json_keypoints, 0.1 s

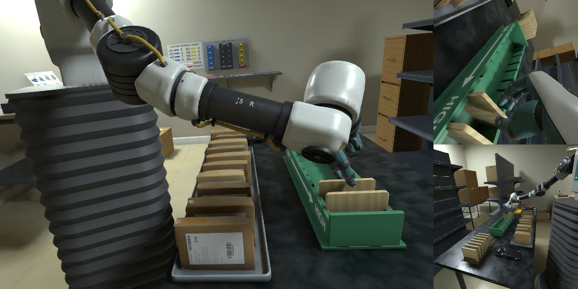R 432 -558 848, 39 -15 -91, 42 91 3, 16, tips 15 32 125, 24 62 125, 6 63 125, -10 41 59, -22 40 53. Base. Camera 39 -931 1093, 32 90 -31, 93 -36 -9
{"arm": {"points": [385.4, -539.5, 957.1, 424.9, -573.9, 847.7, 440.0, -541.4, 848.8], "thumb": [14.5, 31.8, 124.6], "index": [24.1, 62.5, 125.4], "middle": [6.0, 62.7, 125.4], "ring": [-10.2, 40.8, 58.9], "little": [-21.7, 40.3, 52.8]}, "base": [0.0, 0.0, 0.000]}

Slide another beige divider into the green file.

{"arm": {"points": [397.1, -518.5, 975.3, 436.5, -553.0, 865.8, 451.8, -520.1, 867.0], "thumb": [14.7, 31.9, 124.7], "index": [24.1, 61.9, 125.3], "middle": [6.0, 62.2, 125.4], "ring": [-10.3, 40.4, 63.8], "little": [-21.7, 40.3, 56.9]}}
